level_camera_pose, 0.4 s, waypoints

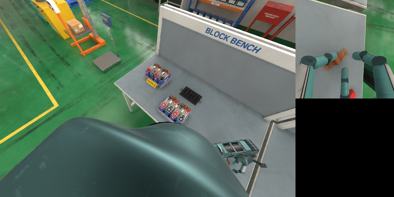R 552 776 -64, -8 87 -49, -93 -25 -28, 42, tips 0 -29 152, 25 15 152, -26 15 153. Base. Camera 822, 0 87 49, 100 0 0
R638694234492587451407475472042t500500500i500500500m500500500 B500500500

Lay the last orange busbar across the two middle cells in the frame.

R638700234492587451407475471021t500510500i491495500m509495499
